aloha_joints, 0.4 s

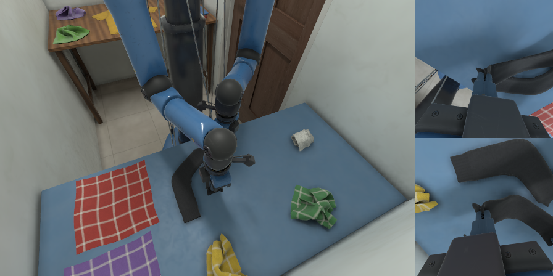R joints -16 13 93 0 -106 107, 497 -97 847, -1 0 -100, -100 2 1, 3. L joints -40 -1 110 0 -110 71, 341 -2 846, -1 0 -100, 51 -86 -1, 3. Torso joints 699. Base. Camera 736 -228 1444, -56 23 -79, 36 93 2
[-0.695, -0.021, 1.928, 0.001, -1.915, 1.235, 0.03, -0.277, 0.233, 1.615, -0.001, -1.855, 1.863, 0.03, 0.699, 0.000, 0.000, 0.000]

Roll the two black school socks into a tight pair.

[-0.805, 0.089, 1.800, 0.006, -1.893, 1.346, 0.00, -0.150, 0.204, 1.656, -0.006, -1.866, 1.736, 0.00, 0.699, 0.000, 0.000, 0.000]
